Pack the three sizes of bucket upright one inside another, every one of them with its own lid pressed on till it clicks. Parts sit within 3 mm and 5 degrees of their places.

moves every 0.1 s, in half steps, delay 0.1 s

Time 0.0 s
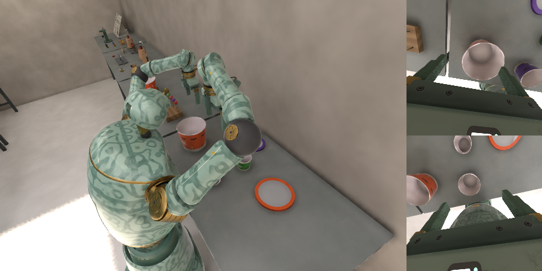C540 R498624422500600500545500411110e514588354 L469649510500600500545500411110e402613527

hold
R498494498 L498494498
R495482497e493486497 L498482498e495482495
R495468497e489470496 L495468497e492464492
R495454497502500498500e485456495 L495454497502500498500e492450490
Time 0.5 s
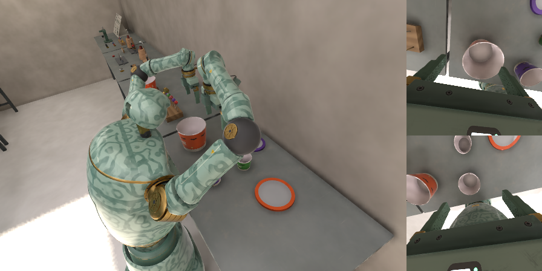C540 R498622422500600500545500411110e513587354 L469647510500600499545500411110e402612527

R495446497e481450496 L495444497e493444487
R498446498e479450497 L498444498e495444487
R500450500e479452499 L500450500e497448488
R500456500e483456498 L500456500e497450488
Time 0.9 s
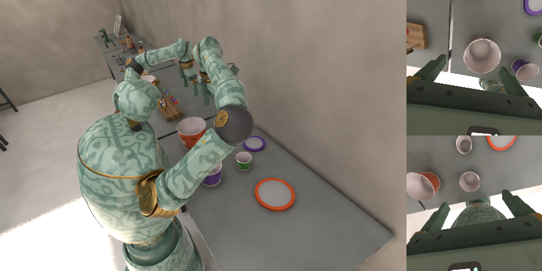C540 R497611421501600500545500411110e509577353 L468635510500600500545500411110e400601524

R500458500e485458497 L500458500e496452491
R500460500e485458497 L500458500e498454490
R500460500e485458499 L500458500e498454490
R500462500e487460499 L500462498e498458492
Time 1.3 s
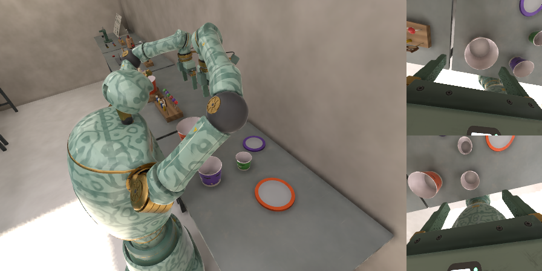C540 R497602422501600500545500411110e505568352 L468626510500600500545500411110e400590522

R502458500e487458499 L500460500e498456492
R502456500500500500500e485456499 L500458500e498452490
R500462500e488458501 L500460500500500500500e500452490
R500470500e494464499 L502470500e501460494
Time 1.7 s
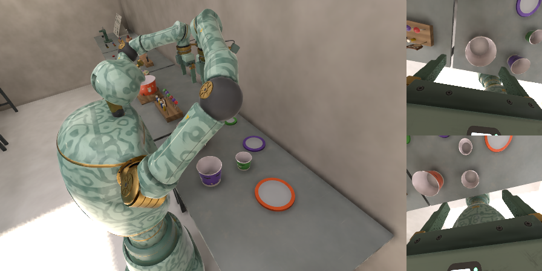C540 R498593422501600500545500411110e502559352 L468618510500600500545500411110e399580520

R502482502e498476498 L502482500e501472496
R502496500e500490500 L502496500500500500500
hold
R500498500 L500498500
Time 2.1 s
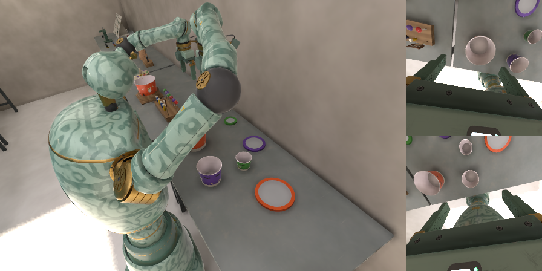C540 R498591422500600500545500411110e501554352 L469615510500600500545500411110e399574519

R498496500500500500500 L498496500500500500500
R498496498
hold
R498500500500500502500 L500498498
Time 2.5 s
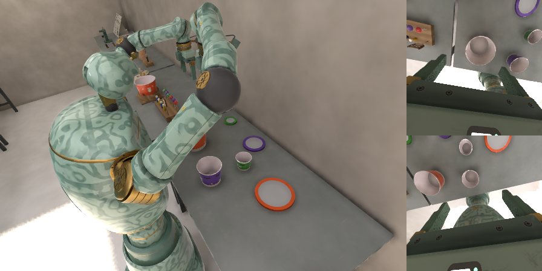C540 R498590422500600500545500411110e501554352 L469615510500600500545500411110e399575519

R495502503503500505500
R492502508506502507500e505506497
R488504511508502510500e505506495
R485504516511502514500e508508492
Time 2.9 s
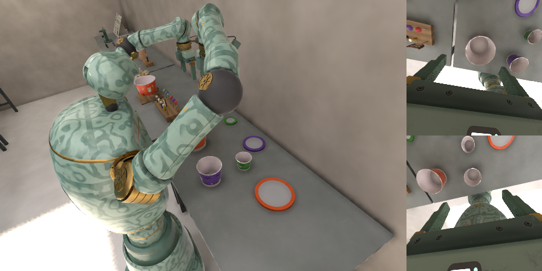C540 R497591423496600503544504411110e502554352 L469615510500600500545500411110e399574519

R480506519514504517500e512512491
R477504524519506522500e513512487
R471500527520508526500e518520490
R466496530522512532500e520522487
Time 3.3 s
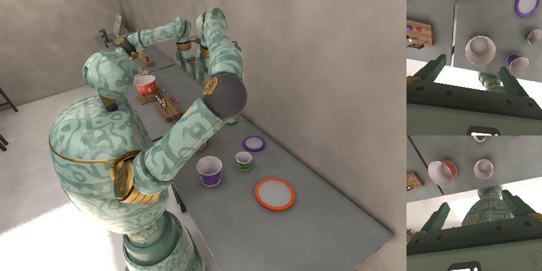C540 R493592428483597515540521411110e504556350 L469615510500600500545500411110e399575519

R461490535525516537500e519522485
R459482538526518543500e521524483
R460470540526522550500e523528483
R460458540525526556500e522530481
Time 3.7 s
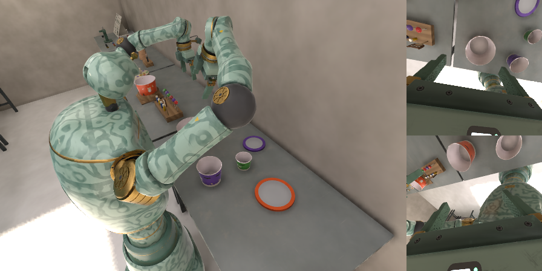C540 R485590436460585534520544413110e508561347 L469615510500600500545500411110e399574519

R466446540524532562500e524534478
R476434540522536571500e525540476
R488420540520538580500e523540476
R508412537517542586500e521538475
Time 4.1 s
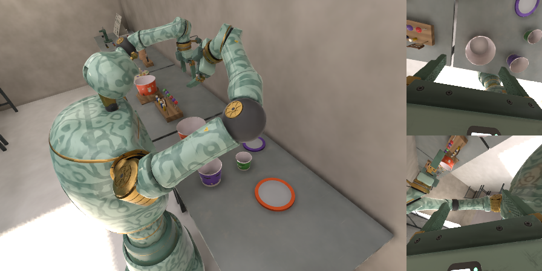C540 R479578444438553558475557421110e513568343 L469615510500600500545500411110e399574519

R530406532513544593500e520540471
R555406527506546601500e520544471
R583416520501546606500e520550471
R610430514499546613500e517550467
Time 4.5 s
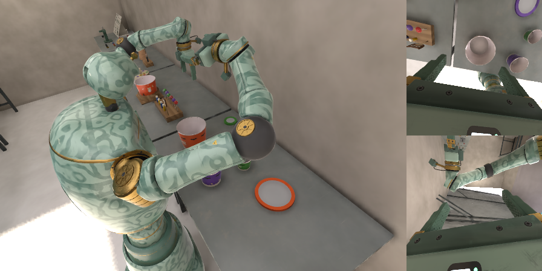C540 R487559451441505580423524442110e517576338 L469615510500600500545500411110e399575519

R632454505496546618500e514550464
R649482495492546621500e511548465
R659514487489546623500
R661552476485544626500
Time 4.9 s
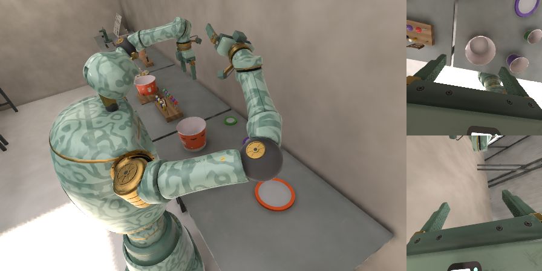C540 R515551452482474595419449471110e520585331 L469615510500600500545500411110e399575519

R654588465483544627500
R637620453481544625500e501548461
R612646440478544622500e499548461
R586666427476544620500e496542462
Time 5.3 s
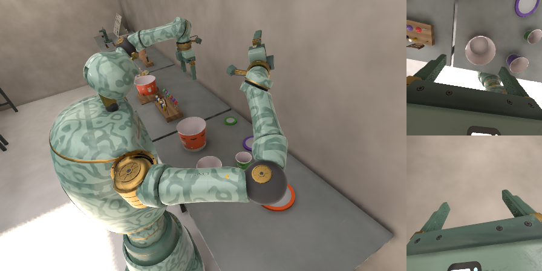C540 R546572444530493595488401496110e521594323 L469615510500600500545500411110e399575519

R561674415475546618500e494538462
R540658403480550613500e489530461
R528638395487556605500e487526460
R519614391491560596500e486524464
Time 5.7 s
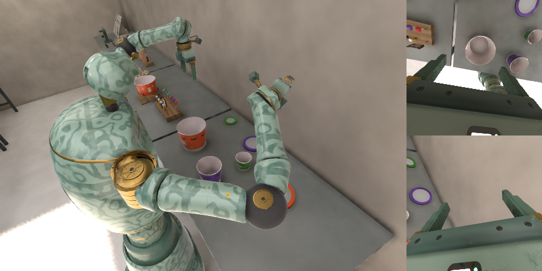C540 R558606426546541579567426499110e519603315 L469615510500600500545500411110e399575519

R505604388491562588500e486526464
R495594386489562580500e487522468
R485584389488562572500e484518465
R477572390486560567500e486516472
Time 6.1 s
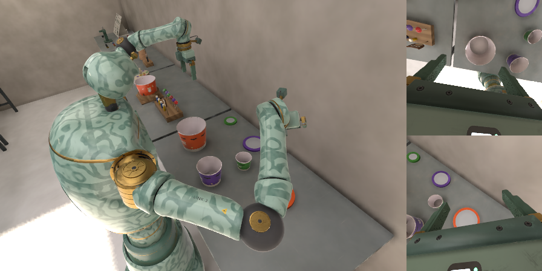C540 R559627402540573556591477465110e516608307 L469615510500600500545500411110e399574519

R472560394485558559500e483516471
R469554400483556551500e484512473
R469544407481552543500e484508475
R468534411480548537500e485508477
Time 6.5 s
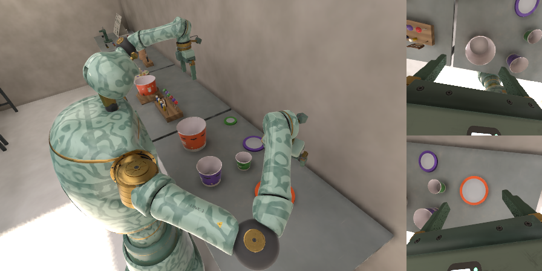C540 R553640381525591534572506431110e512612300 L469615510500600500545500411110e399574519

R469526419481542533500e485506477
R471520425481540527500e485504479
R474516432483536522500e488504482
R478512439484530518500e488504484
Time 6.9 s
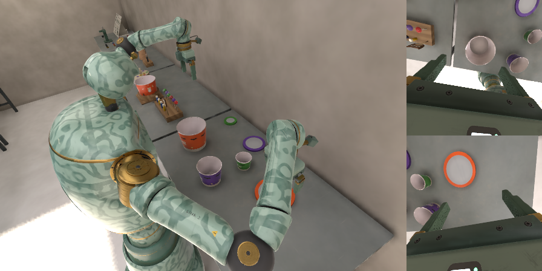C540 R547645364511598516546509412110e509613295 L469615510500600500545500411110e399574519

R482510447485526514500e488504484
R484504454488524511500e489502486
R485504460490520508500e492502490
R489502468489516507500e494500493
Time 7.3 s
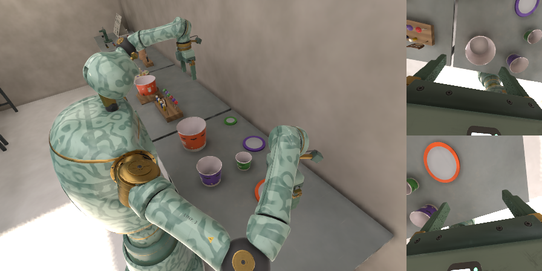C540 R543647354503600505528504404110e506614292 L469615510500600500545500411110e399574519

R493502477491512506500e497500497
R495500485495508503500e497500497
R496500491
hold
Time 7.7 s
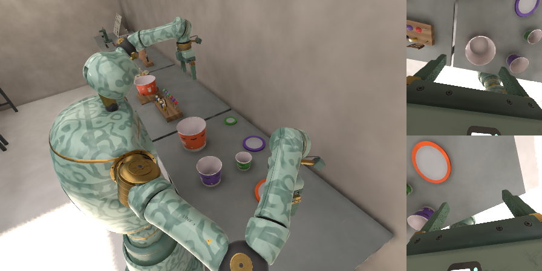C540 R542648349500600500521500402110e505614290 L469615510500600500545500411110e399574519

hold
hold
B501500498
B505500490
R500500498 B511500478
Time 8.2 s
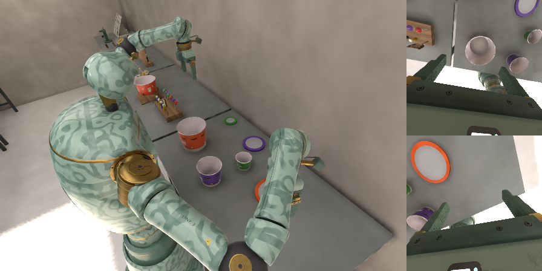C540 R541648349500600500520500402110e505614290 L470615510500600500545500411110e400575519

B517500467
B521500460
B522500457
B521500459
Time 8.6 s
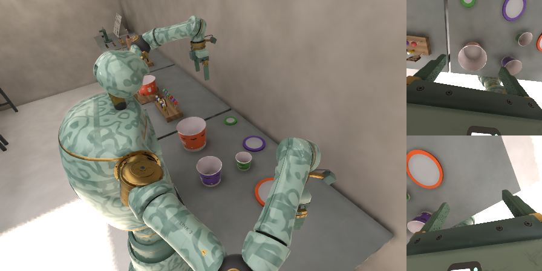C540 R544648338500600500511500401110e502614284 L488615506500600500536500407110e417575522

B518500465
B514500474
B508500486
hold
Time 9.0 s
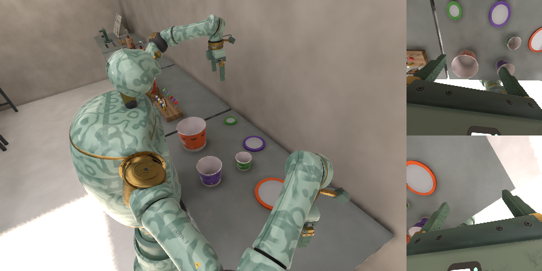C540 R545648328500600500501500400110e497614278 L506615500499600500527500404110e438574523

hold
hold
hold
hold
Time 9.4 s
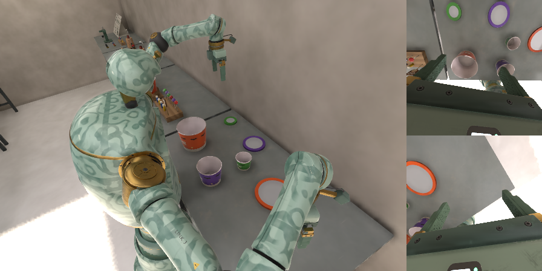C540 R545648328500600500501500400110e497614277 L506615500500600500527500404110e439574523

hold
hold
L499508504500500500494
L502520510
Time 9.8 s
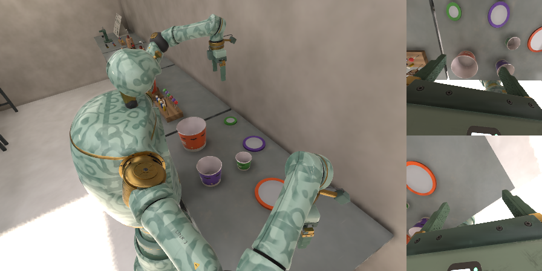C540 R545648328500600500501500400110e497614277 L506615500500600500527500404110e439575523

L506538517
L508554525
L509574533
L511588539500502500500
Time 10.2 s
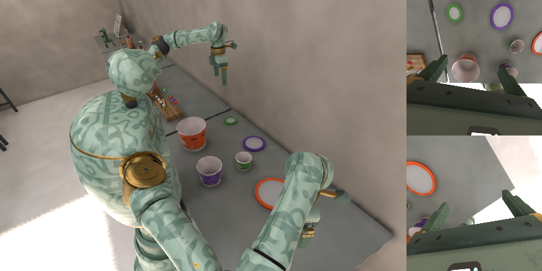C540 R545648328500600500501500400110e497614277 L507624504500600500527500404104e439579525

L512596544
L512598544
L512598544
L514598544502502498500
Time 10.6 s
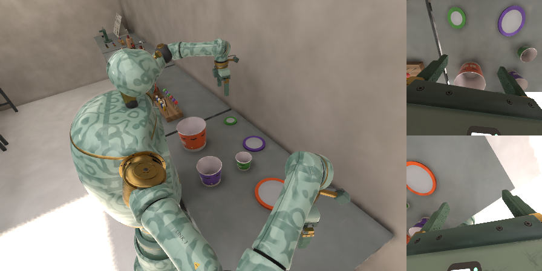C540 R545648328500600500501500400110e497614277 L510645513499600499526500403104e440590528

L514598544
L514600544
L514600544500502500500
L514598544
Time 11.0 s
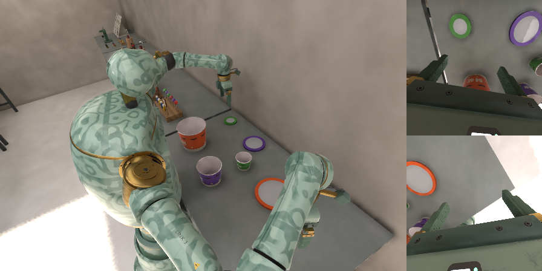C540 R545648328500600500501500400110e497614277 L513666523499600500525500403104e442600529

L514598544502502498500e519536494
L514598544
L514598544
L513592540500502498500
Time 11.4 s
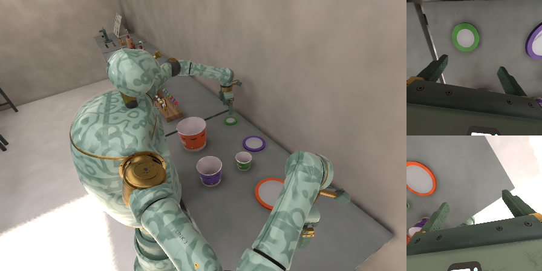C540 R545648328500600500501500400110e497614277 L515687532499600500523500403104e447608528

L512580534
L511564528
L508544519
L507526511
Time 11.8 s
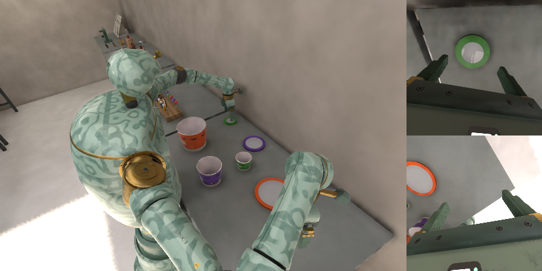C540 R545648328500600500501500400110e497614277 L517703539500600499522500403104e453618524

L503510505
hold
L500498500
hold
hold
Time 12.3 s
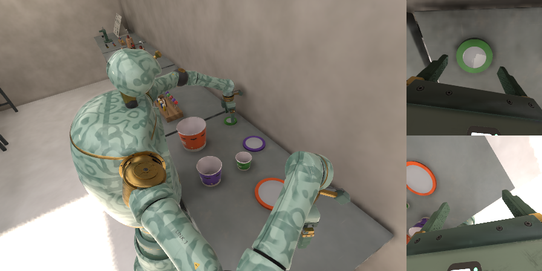C540 R545648328500600500501500400110e497614277 L518705540500600500523500403104e455621522

hold
hold
L500498498
hold
L500498500
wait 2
L500508500
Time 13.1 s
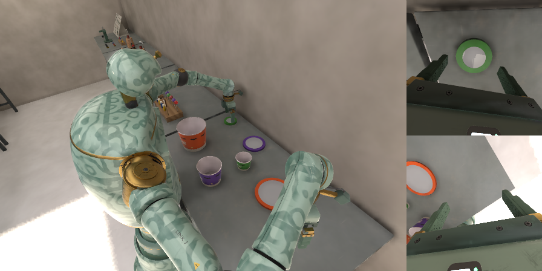C540 R545648328500600500501500400110e497614277 L518705540500600500523500403104e455621522

L502518502
L502524502
L502526502
L500524502
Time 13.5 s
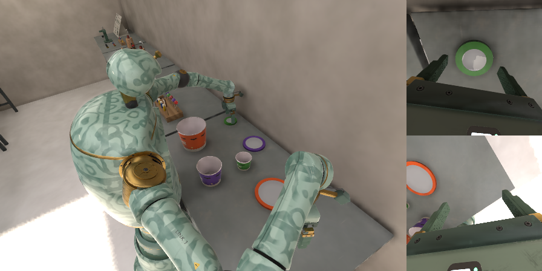C540 R545648328500600500501500400110e497614277 L519708540500600500523500403104e456623521

L500518500
hold
L500502500
hold
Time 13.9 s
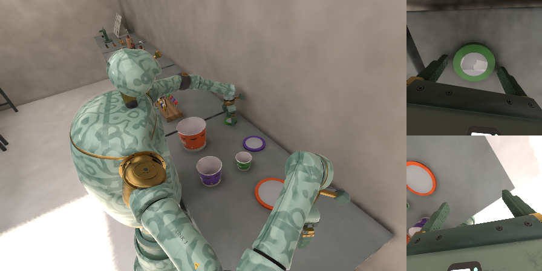C540 R545648328500600500501500400110e497614277 L519713540500600500522500403104e458625520

L500498500500500500473
hold
hold
hold
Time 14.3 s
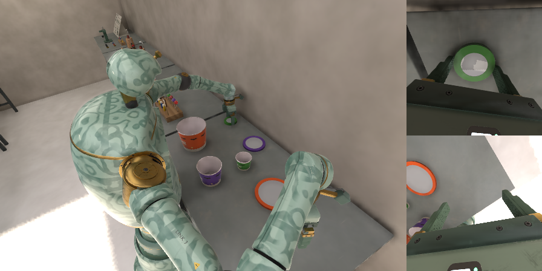C540 R545648328500600500501500400110e497614277 L519712541500600500523500403083e458625520

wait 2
L498490500500500500490
L500480498
L500466490
L501460475e489466515
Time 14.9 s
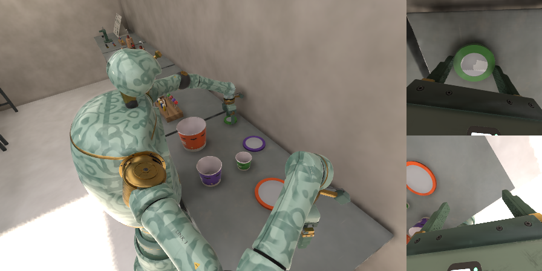C540 R545648328500600500501500400110e497614277 L519710540500600500522500403083e457624520

L503458450
L505460423
L504466407
L506472398
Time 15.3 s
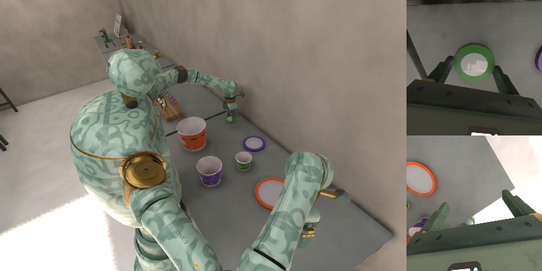C540 R545648328500600500501500400110e497614277 L520701528500600500523500403083e455617523

L507478394
L507480394
L507480394e531478483
L507478394500500500500
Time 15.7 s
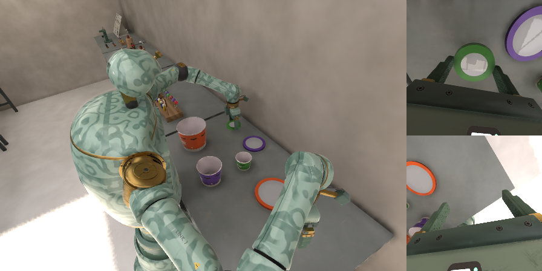C540 R545648328500600500501500400110e497614277 L521697506500600500523500403083e457613523

L507478394
L506480392
L506480392
L507480394
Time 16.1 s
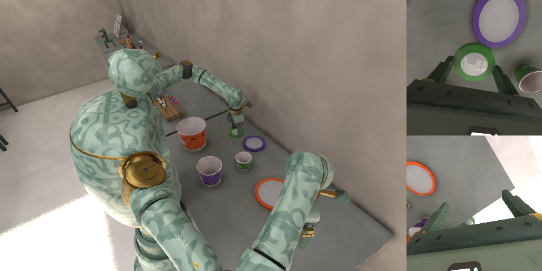C540 R545648328500600500501500400110e497614277 L523692483500600500523500403082e465609517

L507480396
L507478394
L505480396
L504480401
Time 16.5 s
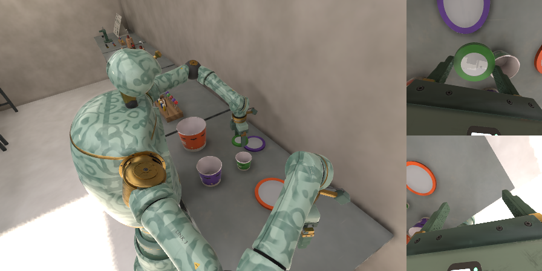C540 R545648328500600500501500400110e497614277 L525688461500600500523500403082e475607508

L505482415
L505486431
L502490452
L500494471
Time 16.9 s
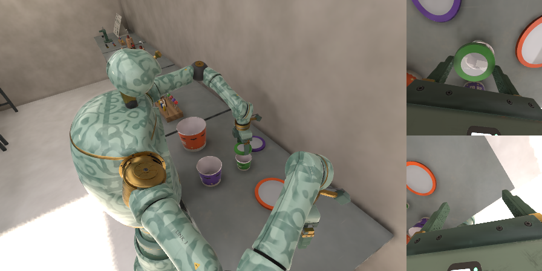C540 R545648328500600500501500400110e497614277 L526685444500600500523500403082e483604497

L499496488
hold
L500500500
L500500500
hold
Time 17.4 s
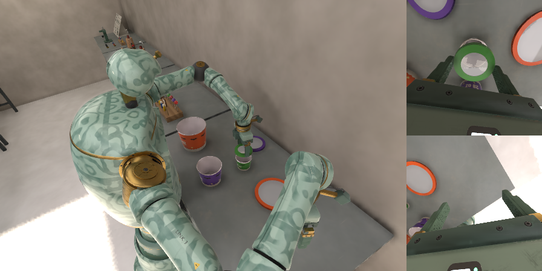C540 R545648328500600500501500400110e497614277 L526685442500600500523500403082e484604495

L500506500
L500516502
L498530502
L498538502
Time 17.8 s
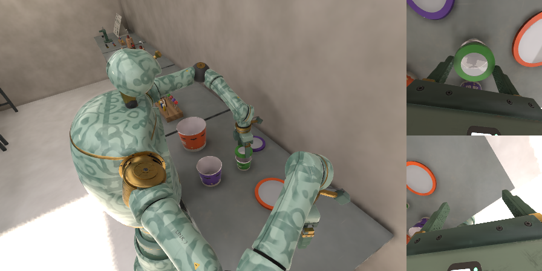C540 R545648328500600500501500400110e497614277 L526687442500600500523500403082e485605495

L498538500
L500532500
L500524500
L500518500
